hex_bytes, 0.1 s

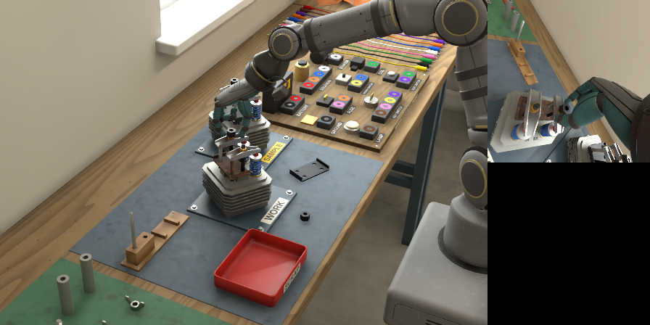R -12 734 1217, 1 100 0, -99 1 11, 14, tips 14 20 105, 13 58 106, 6 36 56. Base. Camera 887, 1 55 83, 100 -2 0

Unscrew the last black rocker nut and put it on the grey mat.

8058027FB8037FBA1ED0180080080080080080080080880F800800800
